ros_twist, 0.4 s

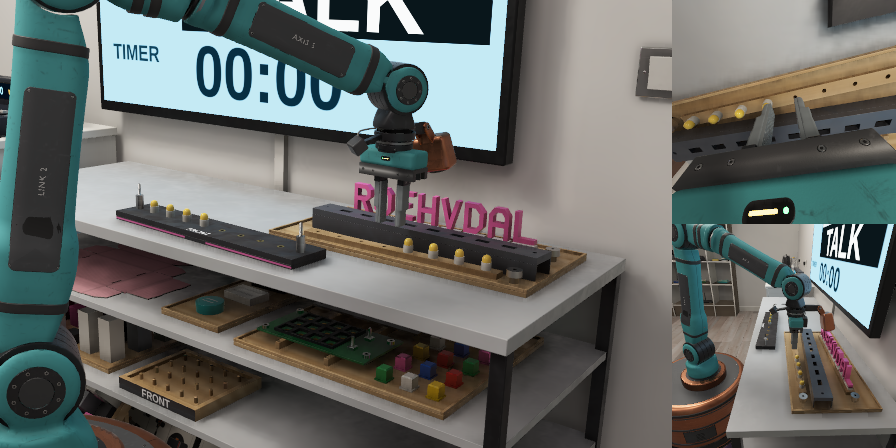R 659 -9 77, 0 0 -100, -48 88 0, 29. Base. Camera 14 -1197 416, 40 88 -25, 91 -41 3

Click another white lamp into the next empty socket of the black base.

twist: {linear: {x: 0.029, y: -0.027, z: -0.029}, angular: {x: 0.00, y: -0.01, z: 0.02}}
gripper: {position: 0.029}
cmd_vel: {linear: {x: 0.000, y: 0.000}, angular: {z: 0.000}}
